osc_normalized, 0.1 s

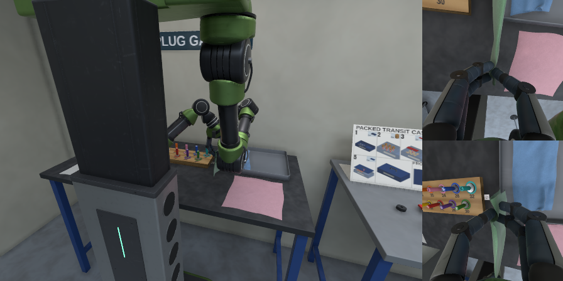R 542 -131 161, 15 26 -95, 4 -97 -25, 0, tips 0 -3 144, 12 18 146, -12 10 146. L 348 -129 162, 11 1 -99, 0 -100 -1, 0, tips 0 6 145, 12 -6 147, -12 -8 146. Base. Camera -486 -344 577, 89 26 -38, 28 -96 1

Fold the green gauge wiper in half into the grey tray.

[0.116, -0.013, -0.001, -0.007, -0.011, -0.005, 1.00, 0.000, 0.000, 0.000, 0.000, 0.000, 0.000, 0.000, 0.000, 0.000, 0.113, -0.012, 0.000, -0.005, -0.010, -0.001, 1.00, 0.000, 0.000, 0.000, 0.000, 0.000, 0.000, 0.000, 0.000, 0.000, 0.000, 0.000, 0.000]
